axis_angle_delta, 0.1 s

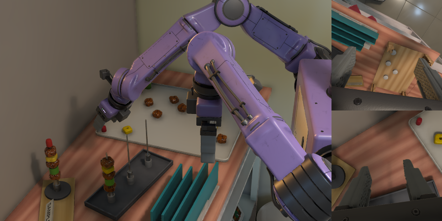R 662 -214 171, 44 -32 -84, -59 -81 0, 52. L 342 165 402, 0 0 -100, 0 100 0, 94. Base. Camera 313 1070 1089, 11 -82 -56, -99 -11 -3

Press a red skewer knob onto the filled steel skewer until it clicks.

right position: 1.7 -6.5 -3.4; rotation: 0.00 0.00 -1.00 3.0
left position: 0.0 0.0 0.0; rotation: 0.80 0.57 0.19 0.1
base: 0.0 0.0 0.0
